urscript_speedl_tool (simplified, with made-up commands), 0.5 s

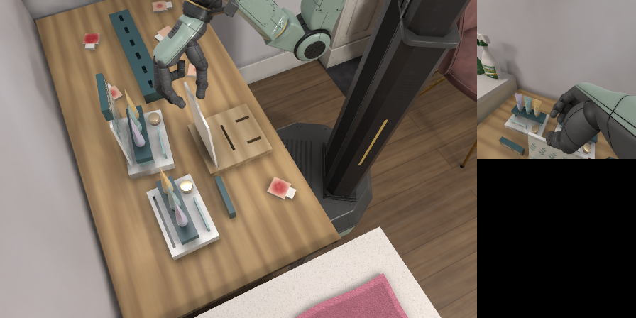R -108 661 526, 19 90 -40, -91 2 -41, 28, tips 19 32 149, 31 79 150, 9 79 150, -13 49 80. Base. Camera 934, 0 88 48, 100 0 0

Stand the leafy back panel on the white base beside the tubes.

speedl(in_tool([-0.031, -0.024, 0.003, 0.00, 0.11, 0.00]), a=5)
rq_move(193)
set_thumb([0.000, 0.000, 0.000])
set_index([0.000, 0.000, 0.000])
set_middle([0.000, 0.000, 0.000])
set_ring([0.000, 0.000, 0.000])
set_base([0.000, 0.000, 0.000])
